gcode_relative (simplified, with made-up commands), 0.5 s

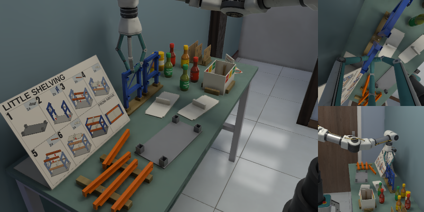R 711 -167 166, 0 0 -100, -100 -2 0, 7, tips 0 -14 198, 4 7 196, -4 7 196. Base. Camera 126 614 636, 43 -72 -55, -86 -51 0

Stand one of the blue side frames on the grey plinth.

G91 G1 X-12.4 Y3.1 Z37.9 A0.0 B0.1 C4.1 S24.2
